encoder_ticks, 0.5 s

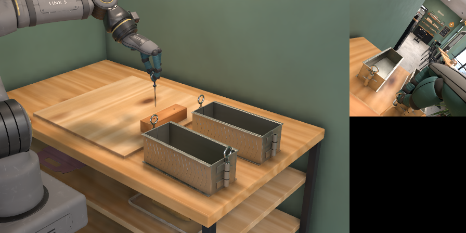R joints -78 58 -95 98 16 68 81, 480 -12 163, 17 -15 -97, -3 -99 15, 0, tips 12 32 105, 17 39 105, 3 41 105. Torso joints 498. Base. Camera -358 -805 600, 68 59 -43, 66 -75 0
1164,2710,968,3161,2227,2826,2975,0,12,32,105,17,39,105,3,41,105,498,0,0,2048

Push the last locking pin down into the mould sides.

1409,2645,1024,3071,2211,2742,2853,0,13,38,103,17,35,104,3,39,104,498,0,0,2048
